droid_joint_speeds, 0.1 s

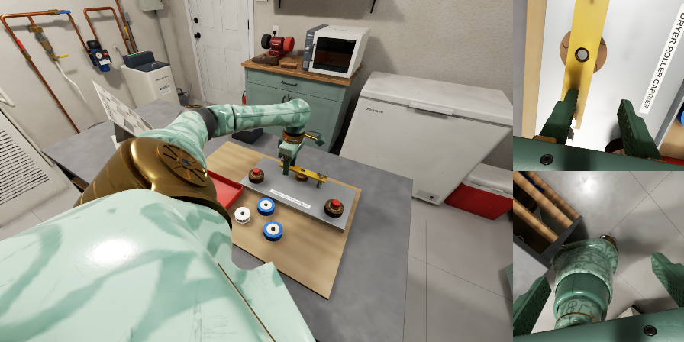R joints 79 46 -80 124 -139 117 -142, 374 -172 163, 0 0 -100, 0 -100 0, 110. L joints 44 70 -45 82 107 -102 -19, 436 521 83, 0 -1 -100, -84 -55 0, 44. Torso joints 391. Base. Head 64 42. Camera 85 74 574, 32 66 -68, 90 -44 0

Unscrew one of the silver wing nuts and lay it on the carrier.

[0.00, 0.01, 0.00, 0.01, 0.00, 0.00, 0.00, 0.00, -0.07, 0.10, 0.09, -0.28, 0.04, 0.08, -0.41, 0.60, 0.000, 0.000, 0.000, 0.00, 0.00, 0.00]
